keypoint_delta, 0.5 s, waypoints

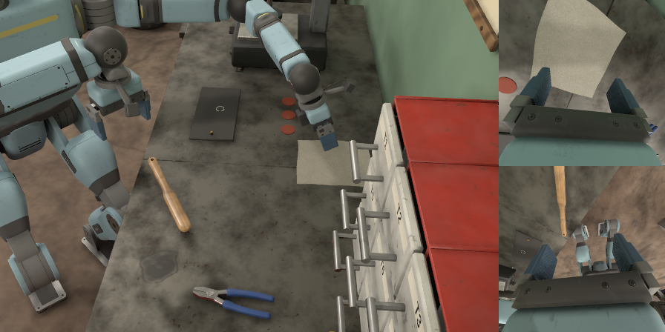R -262 661 835, 0 100 0, -76 0 -65, 94. L 200 847 1020, 37 93 -8, 16 -14 -98, 94. Camera 951, 0 69 73, 100 -1 0

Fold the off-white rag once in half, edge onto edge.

R500500500 L517482483505501507558470512
